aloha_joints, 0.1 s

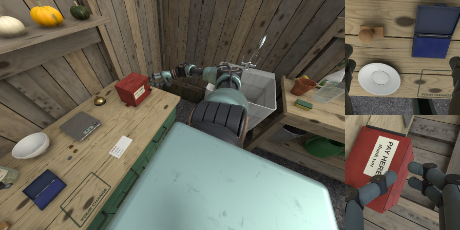R joints -13 77 66 -19 55 68, 529 -579 192, 77 53 -35, 14 40 91, 15, tips 0 -17 143, 12 15 145, -12 15 145. L joints 57 0 58 0 -115 90, 656 237 164, 0 0 -100, 0 -100 0, 126, tips 0 75 145, 12 -74 147, -12 -74 147. Torso joints 757. Camera 90 -70 654, 30 -56 -77, -88 -48 0
[0.987, 0.001, 1.016, 0.000, -2.002, 1.570, 1.00, 0.000, 0.075, 0.145, 0.012, -0.074, 0.147, -0.012, -0.074, 0.147, -0.235, 1.353, 1.159, -0.334, 0.960, 1.189, 0.12, 0.000, -0.017, 0.143, 0.012, 0.015, 0.145, -0.012, 0.015, 0.145, 0.757]

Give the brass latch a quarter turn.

[0.987, 0.001, 1.015, 0.000, -2.001, 1.570, 1.00, 0.000, 0.075, 0.145, 0.012, -0.074, 0.147, -0.012, -0.074, 0.147, -0.228, 1.258, 1.137, -0.218, 0.887, 1.100, 0.22, 0.000, -0.023, 0.146, 0.012, 0.022, 0.147, -0.012, 0.022, 0.147, 0.757]
